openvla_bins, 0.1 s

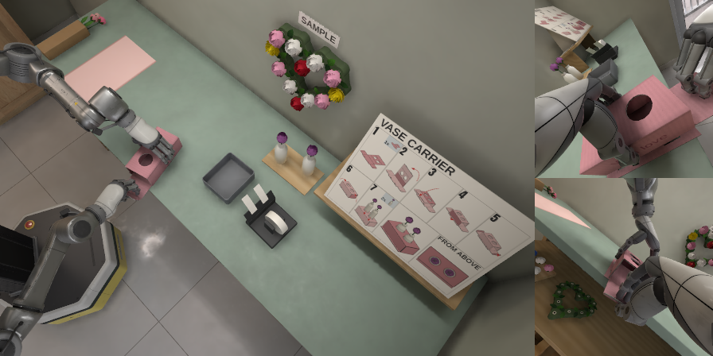R -470 49 1200, 20 3 98, 45 -89 -7, 9, tips 17 38 133, 24 62 134, 7 65 134, -11 61 132. L -390 -85 1223, 4 43 90, -88 -42 24, 88, tips 10 2 134, 25 -102 135, 7 -103 135, -11 -103 131. Base. Camera 1930, 0 -40 -91

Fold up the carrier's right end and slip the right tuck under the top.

128 126 128 118 123 130 0 128 128 128 128 128 128 128 128 128 128 128 128 128 128 128 128 128 128 181 128 128 128 128 128 128 128 128 128 128 128 128 128 128 128
